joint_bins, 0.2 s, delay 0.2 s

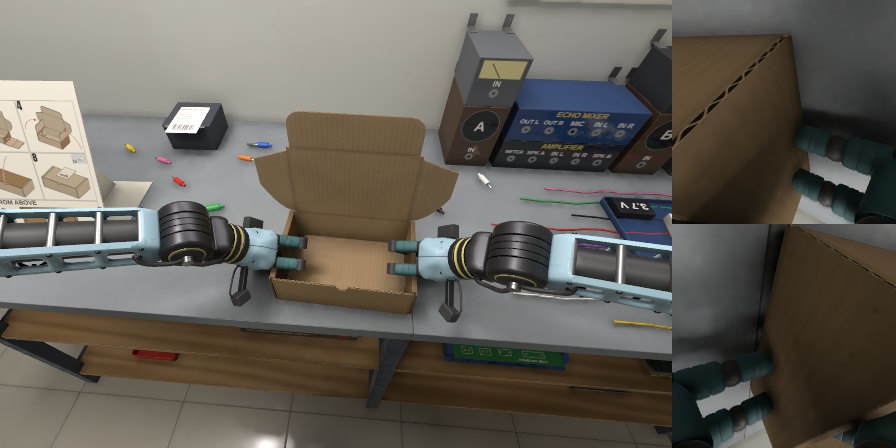R joints 85 60 -108 125 -126 37 164, 458 -95 26, 43 49 -76, -21 87 44, 11, tips 19 -15 106, 19 13 106, -19 11 106, -19 -16 107. L joints 91 61 -115 122 -117 30 154, 462 109 15, 39 -51 -77, 25 86 -45, 15, tips 19 15 108, 19 -16 107, -19 -13 108, -19 14 107. Torso joints 640. Base. Head 4 50. Camera 128 4 516, 64 4 -76, 7 -100 0

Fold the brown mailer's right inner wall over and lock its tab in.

123 126 129 125 124 126 129 18 128 128 128 128 128 128 128 128 128 128 128 128 128 128 127 127 129 126 125 31 128 128 128 128 128 128 128 128 128 128 128 128 128 128 128 128 128 128
